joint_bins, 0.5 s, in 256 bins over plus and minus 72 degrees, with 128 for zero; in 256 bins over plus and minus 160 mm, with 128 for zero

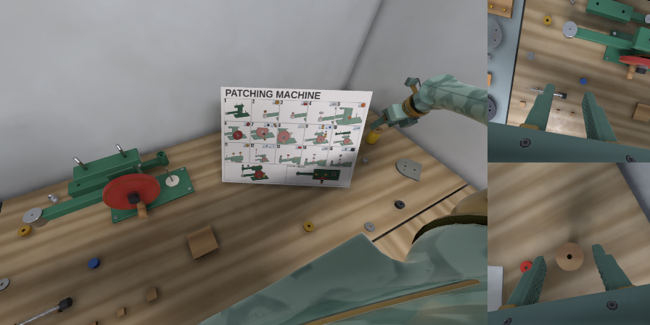R joints 42 77 -58 49 120 -52 -10, 417 -730 89, 41 -10 -91, -26 -96 -1, 60. L joints 96 71 -77 119 126 -115 85, 433 339 322, 21 0 -98, 0 -100 0, 36. Torso joints 373. Base. Head -26 52. Camera 121 -33 603, 55 -27 -79, -44 -90 0

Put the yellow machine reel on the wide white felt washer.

129 117 129 112 130 128 118 139 128 128 128 128 128 128 128 85 128 128 128 128 128 128
